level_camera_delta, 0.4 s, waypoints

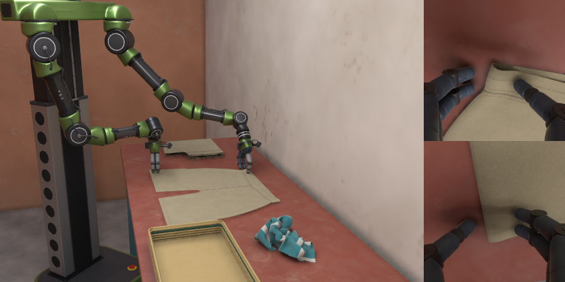R -278 721 2022, 0 100 -1, 12 -1 -99, 50, tips 0 -34 146, 12 33 146, -12 33 146. L 161 721 2012, 1 100 -1, 33 -1 -94, 49, tips 0 33 145, 12 -33 146, -12 -33 146. Base. Camera 1539, 0 28 96, 100 0 0

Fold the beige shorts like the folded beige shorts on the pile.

R500504499501500500492t500502499i500499500m500499500 L500504499501500501494t500499500i500501500m500501500 B500500500
